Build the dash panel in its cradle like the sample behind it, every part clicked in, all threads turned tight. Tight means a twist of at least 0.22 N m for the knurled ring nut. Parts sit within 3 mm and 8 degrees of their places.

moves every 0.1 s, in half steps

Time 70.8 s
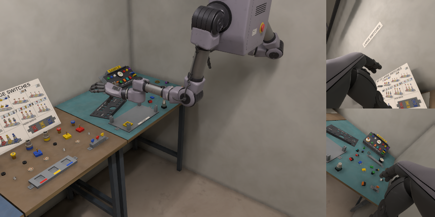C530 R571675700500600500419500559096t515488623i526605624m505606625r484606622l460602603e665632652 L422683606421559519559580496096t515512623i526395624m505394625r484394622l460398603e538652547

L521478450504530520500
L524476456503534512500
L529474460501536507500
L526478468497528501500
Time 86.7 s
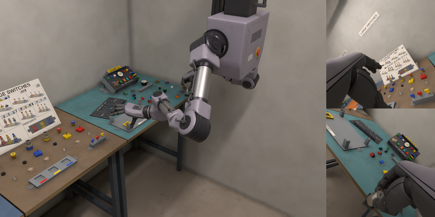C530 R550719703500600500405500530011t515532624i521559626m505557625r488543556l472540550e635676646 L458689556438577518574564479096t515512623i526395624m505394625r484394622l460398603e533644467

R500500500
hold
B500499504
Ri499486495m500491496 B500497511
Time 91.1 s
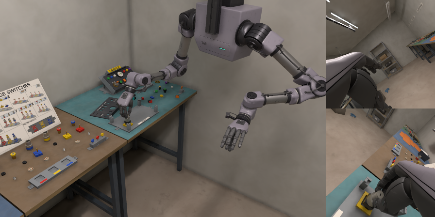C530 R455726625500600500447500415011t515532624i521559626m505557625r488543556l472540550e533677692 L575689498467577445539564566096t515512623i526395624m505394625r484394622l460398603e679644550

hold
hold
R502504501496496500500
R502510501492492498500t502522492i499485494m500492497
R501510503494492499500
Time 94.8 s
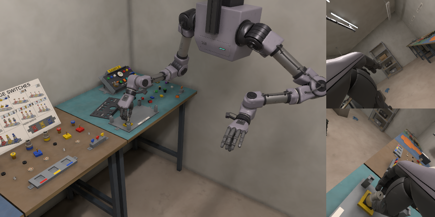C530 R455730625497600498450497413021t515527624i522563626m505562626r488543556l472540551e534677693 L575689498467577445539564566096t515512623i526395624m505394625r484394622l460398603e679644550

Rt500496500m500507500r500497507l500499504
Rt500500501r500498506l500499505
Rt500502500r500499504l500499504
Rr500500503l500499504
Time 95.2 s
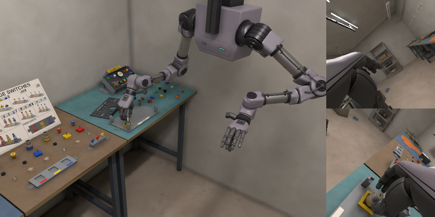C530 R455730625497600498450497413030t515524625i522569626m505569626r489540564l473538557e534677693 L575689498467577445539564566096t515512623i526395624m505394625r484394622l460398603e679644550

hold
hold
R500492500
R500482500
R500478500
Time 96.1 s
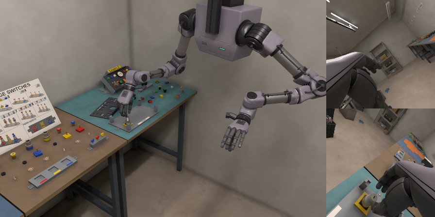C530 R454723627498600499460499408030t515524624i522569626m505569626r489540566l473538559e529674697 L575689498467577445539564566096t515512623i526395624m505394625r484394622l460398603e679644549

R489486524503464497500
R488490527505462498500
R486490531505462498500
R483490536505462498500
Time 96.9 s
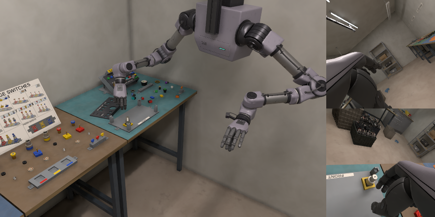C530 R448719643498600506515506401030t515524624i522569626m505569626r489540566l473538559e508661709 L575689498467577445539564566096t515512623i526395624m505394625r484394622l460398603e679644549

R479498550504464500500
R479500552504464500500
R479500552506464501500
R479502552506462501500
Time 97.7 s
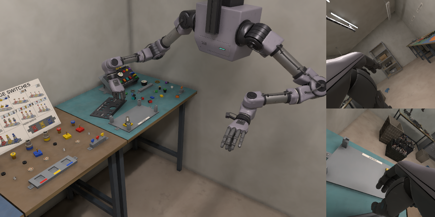C530 R439719664491599510562513423030t515524624i522569626m505569626r489540566l473538559e497655707 L575689498467577445539564566096t515512623i526395624m505394625r484394622l460398603e679644550

R483512543505462504500
R486516535503462503500
R488518532503464503500
R490520526505464504500
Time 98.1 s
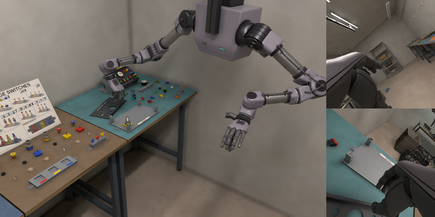C530 R435723673486599508582517445030t515524624i522569626m505569626r489540566l473538559e494656702 L575689498467577445539564566096t515512623i526395624m505394625r484394622l460398603e679644550

R494524523505464504500
R494532517503468503500
R496536514503474503500
R498526505503484503500
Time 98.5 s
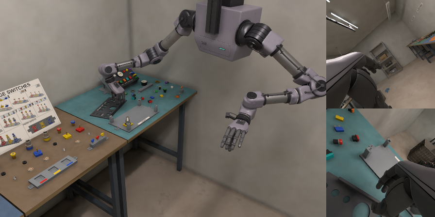C530 R433728677482598507592519465030t515524624i522569626m505569626r489540566l473538559e494659696 L575689498467577445539564566096t515512623i526395624m505394625r484394622l460398603e679644550

hold
hold
hold
R502518501
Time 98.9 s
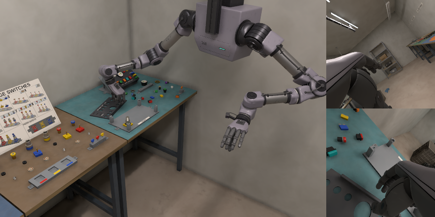C530 R433730677480598507593521469030t515524624i522569626m505569626r489540566l473538559e494659695 L574689498467577445539564566096t515512623i526395624m505394625r484394622l460398603e679644550

R504536502500502500500
R504542500
R503538499t500501500i500497500m500498500
R500530500t500504500i499493500m500494500
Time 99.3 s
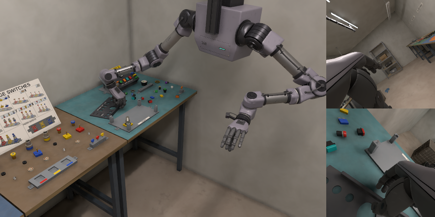C530 R434739677480598507593521469029t515524624i522569626m505569626r489540566l473538559e494661690 L575689498467577445539564566096t515512623i526395624m505394625r484394622l460398603e679644550

R500520500
R500510500t500504500i500495499m500494499
Rt500504500
Rt500504500i500499500m500498500
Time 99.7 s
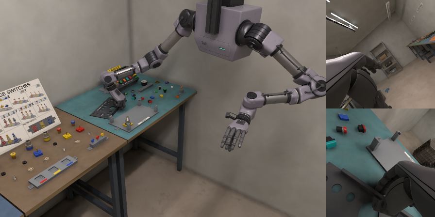C530 R434741678480598507593521469018t515529624i522562625m505563625r489540566l473538559e493661687 L575689498467577445539564566096t515512623i526395624m505394625r484394622l460398603e679644550

Rt500504500i500498500m500497500
Rt500504500i500496500m500496500
Rt500504500i500495500m500495500
Rt500504500i500495500m500496500
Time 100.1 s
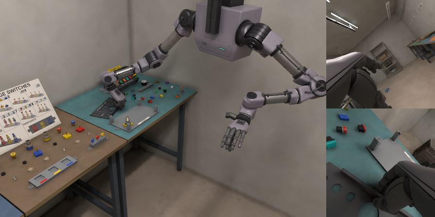C530 R434741677480598507593521469009t515534624i521558625m505558625r489540566l473538559e493661687 L575689498467577445539564566096t515512623i526395624m505394625r484394622l460398603e679644550

Rt500504500i500495500m500495500
Rt500501500i500499500m500499500
Rt502520492i499490496m500491495r500500499l500500499
Rt506539479i498481490m500482489r500500497l500500497
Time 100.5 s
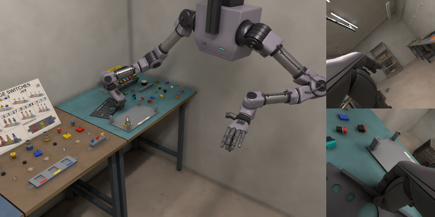C530 R434741678480598507593521469003t515537624i521555625m505555625r489540565l473538559e493661687 L575689498467577445539564566096t515512623i526395624m505394625r484394622l460398603e679644550

Rt509549466i498473485m500476484
Rr500500497
Ri498473485m500476484r500500497l500500498
Rl500500498
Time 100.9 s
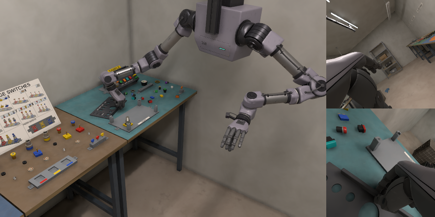C530 R434741677481598507593521469001t514538623i521555625m505555625r489540561l473538556e493661687 L575689498467577445539564566096t515512623i526395624m505394625r484394622l460398603e679644550

Rr500500497l500500498
Rl500501498
Rr500501497l500501498
hold
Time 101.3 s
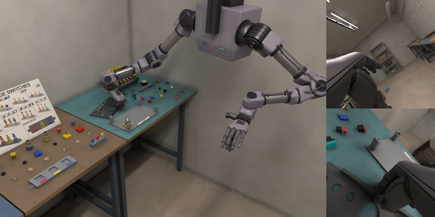C530 R434741677481598507593520469001t514538623i521555625m505555625r488541558l473539553e493661687 L575689498467577445539564566096t515512623i526395624m505394625r484394622l460398603e679644550

R497500501r500501498l500501498
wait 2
Rr500501499l500501499
hold
R500496500
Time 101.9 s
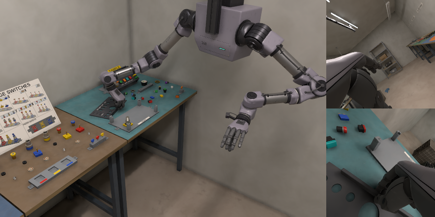C530 R434741678481598507593521469001t514538623i521555625m505555625r488542556l472540551e493661687 L575689498467577445539564566096t515512623i526395624m505394625r484394622l460398603e679644550

R500490500
R500482500
R497472501
R497460501
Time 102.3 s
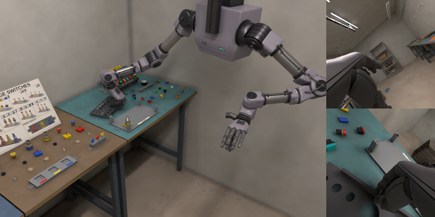C530 R434738677481598507593521469001t514538623i521555625m505555625r488542556l472540551e494661690 L575689498467577445539564566096t515512623i526395624m505394625r484394622l460398603e679644550

R497448501
R500448500500508500500
R501454498500520500500
R502466496500530500500
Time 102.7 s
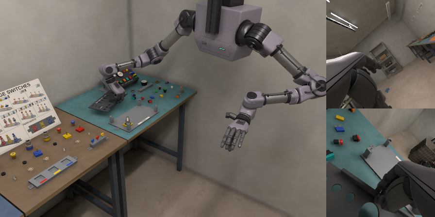C530 R434728677481598508590521462001t514538623i521555625m505555625r488542556l472540551e495658698 L575689498467577445539564566096t515512623i526395624m505394625r484394622l460398603e679644549

R500476496500536500500
R502484496500540500500
R502486496499540502500
R502488495499538502500
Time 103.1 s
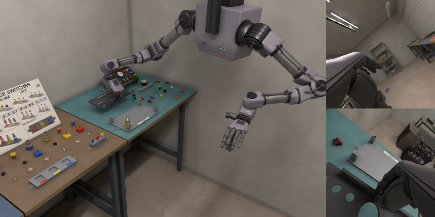C530 R434724677484598513578520441001t514538623i521555625m505555625r488542556l472540551e495655706 L575689498467577445539564566096t515512623i526395624m505394625r484394622l460398603e679644549

R502488495500538500500
R502488495500538500500
R502490495499538502500
R502490495501538503500
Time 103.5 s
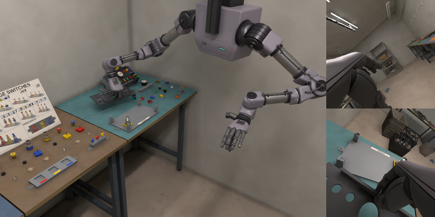C530 R435722675489598517556520420001t514538623i521555625m505555625r488542556l472540551e497651713 L575689498467577445539564566096t515512623i526395624m505394625r484394622l460398603e679644549

R503492493502538501500
R504492491500538500500
R505492494500538500500
R505492494500538500500
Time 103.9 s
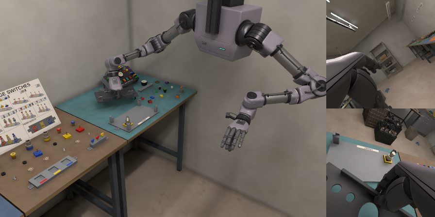C530 R436720674493598519534520408001t514538623i521555625m505555625r488542556l472540551e499647719 L575689498467577445539564566096t515512623i526395624m505394625r484394622l460398603e679644549

R506494492501538503500
R506494492501538503500
R506494492500538500500
R504496491500538500500
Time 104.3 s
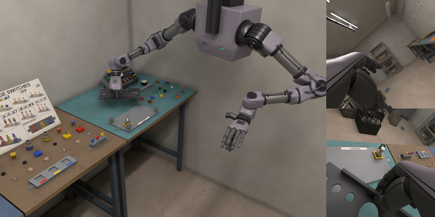C530 R438719672500598520503520402001t514538623i521555625m505555625r488542556l472540551e501643725 L575689498467577445539564566096t515512623i526395624m505394625r484394622l460398603e679644549

R505496489502538501500
R507498490502540501500
R506498492500538500500
R506498492500538500500
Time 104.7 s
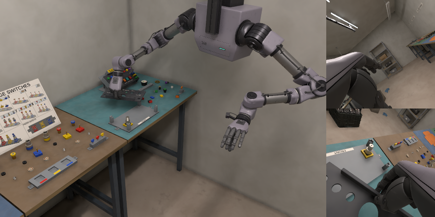C530 R440719670505598520475521405001t514538623i521555625m505555625r488542556l472540551e504641728 L575689498467577445539564566096t515512623i526395624m505394625r484394622l460398603e679644550

R506498492500538500500
R508500493500540500500t511547467r500501500
R508498493502540501500
R506498492502538501500
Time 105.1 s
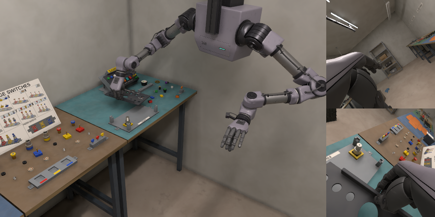C530 R441719668511598517449520417001t515538623i521555625m505555624r488543556l472540551e508642730 L575689498467577445539564566096t515512623i526395624m505394625r484394622l460398603e679644550

R507500490501538498500
R509500491501538498500
R508498493502538501500
R505498494502538501500
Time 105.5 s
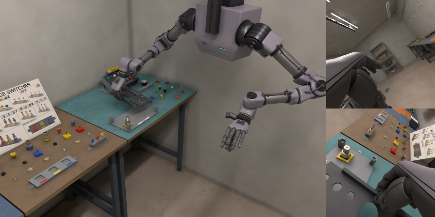C530 R443719666515598514430520432001t515538623i521555625m505555624r488543556l472540551e513647728 L575689498467577445539564566096t515512623i526395624m505394625r484394622l460398603e679644550

R506500492500540500500
R507500490501540498500
R508500493501538498500
R506500492500538500500
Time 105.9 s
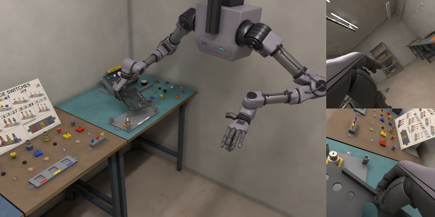C530 R445719664519598508412521458001t515538623i521555625m505555624r488543556l472540551e518654725 L575689498467577445539564566096t515512623i526395624m505394625r484394622l460398603e679644550

R505500494500538500500
R505500494501536498500
R505500494503538499500
R507500494503538499500
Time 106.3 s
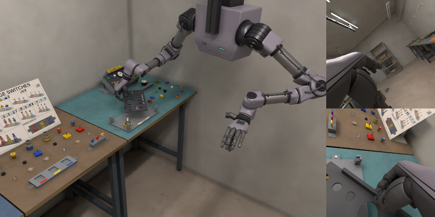C530 R446719663520598503403520485001t515538623i521555625m505555624r488543556l472540551e523661719 L574689498467577445539564566096t515512623i526395624m505394625r484394622l460398603e679644550

R507500494500538500500
R503500497500538500500
R503502497501538498500
R504502495501528498500
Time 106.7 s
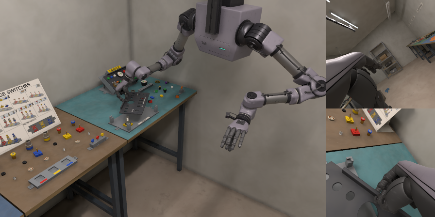C530 R447720662520598497403520513001t515538624i521555625m505555624r488543556l472540551e526667711 L575689498467577445539564566096t515512623i526395624m505394625r484394622l460398603e679644550

R501500498501514498500
R500498500
hold
hold
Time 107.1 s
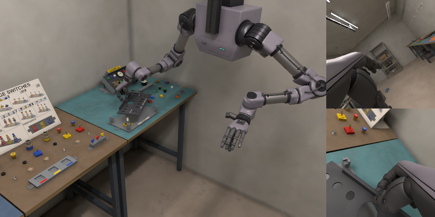C530 R448720661520598496404521519001t515538624i521555625m505555624r488543556l472540551e527668709 L574689498467577445539564566096t515512623i526395624m505394625r484394622l460398603e679644550

hold
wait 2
R500500500
hold
hold
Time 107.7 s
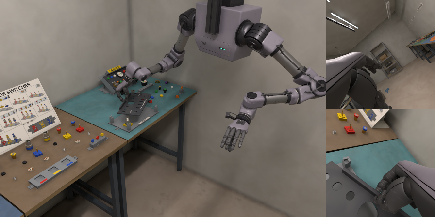C530 R448720661520598496404521519001t515538624i521555625m505555624r488543556l472540551e527668709 L575689498467577445539564566096t515512623i526395624m505394625r484394622l460398603e679644550

hold
R501500498498516499500
R503500497498532499500
R503500497501540498500
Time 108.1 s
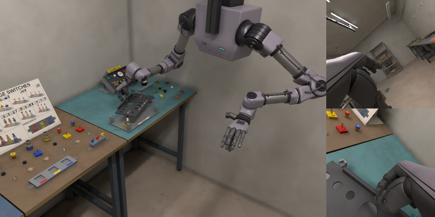C530 R448720661520598492408521533001t515538624i521555625m505554624r488543556l472540551e528670707 L575689498467577445539564566096t515512623i526395624m505394625r484394622l460398603e679644550

R503502497501540498500
R501504498501538498500
R503506499500534500500
R501504498500522500500
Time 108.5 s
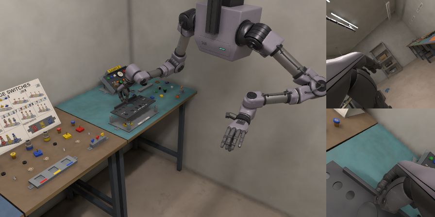C530 R449721660517598488419521555001t515538624i521555625m505554624r488543556l472540551e529674699 L575689498467577445539564566096t515512623i526395624m505394625r484394622l460398603e679644550

Rt509547467i498472484m500477485
hold
R500498500
R500500500
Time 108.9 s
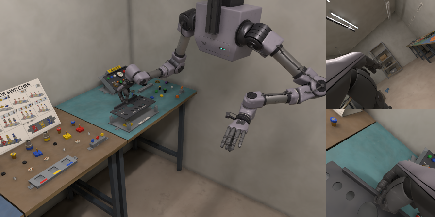C530 R449722660517598488421521557001t515538624i521555625m505554624r488543556l472540551e529674698 L575689498467577445539564566096t515512623i526395624m505394625r484394622l460398603e679644550

R503506499498492504500
R504510500497486507500
R505508502
hold
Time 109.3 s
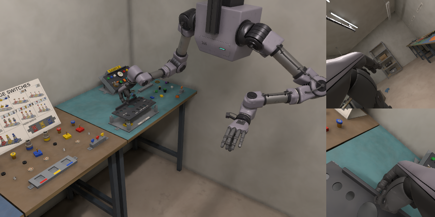C530 R450724660514598488417519552001t515538624i521555625m505555624r488543556l472540551e532674700 L575689498467577445539564566096t515512623i526395624m505394625r484394622l460398603e679644550

hold
hold
R500500500
R499500497500502500500
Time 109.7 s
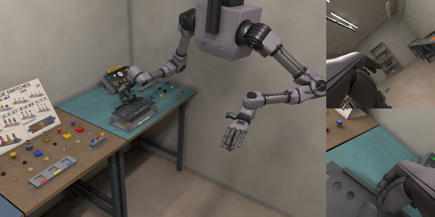C530 R449724660514598488417519552001t515538624i521555625m505555624r488543556l472540551e532674700 L575689498467577445539564566096t515512623i526395624m505394625r484394622l460398603e679644550

R499502497
R498502499
R499504502
R498506499
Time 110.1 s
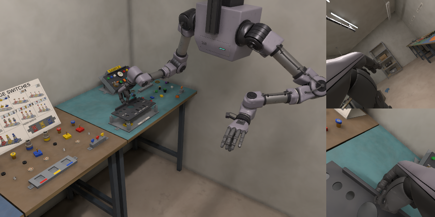C530 R449725660514598488417518553001t515538624i521555625m505555624r488543556l472540551e532674699 L574689498467577445539564566096t515512623i526395624m505394625r484394622l460398603e679644550

R500508500
R500508500
hold
hold
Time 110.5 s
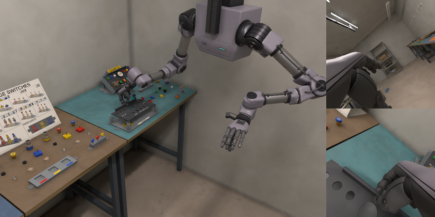C530 R449726660514598488417518553001t515538623i521555625m505554624r488543556l472540551e533674698 L575689498467577445539564566096t515512623i526395624m505394625r484394622l460398603e679644550

hold
hold
R497498503
hold
R497498503
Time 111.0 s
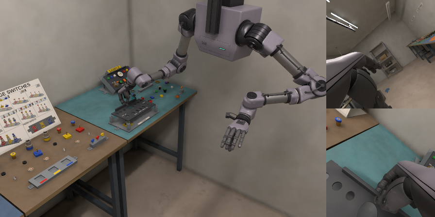C530 R449726660514598488417518553001t515538623i521555625m505555624r488543556l472540551e532674699 L575689498467577445539564566096t515512623i526395624m505394625r484394622l460398603e679644550

hold
R500500500
hold
hold
R500498500
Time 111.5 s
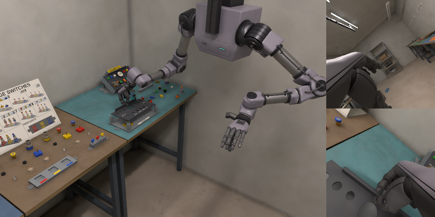C530 R449726661514598488417518553001t515538623i521555625m505555624r488543556l472540551e532674699 L575689498467577445539564566096t515512623i526395624m505394625r484394622l460398603e679644550

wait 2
R501498498
R502498496
R502498495
hold
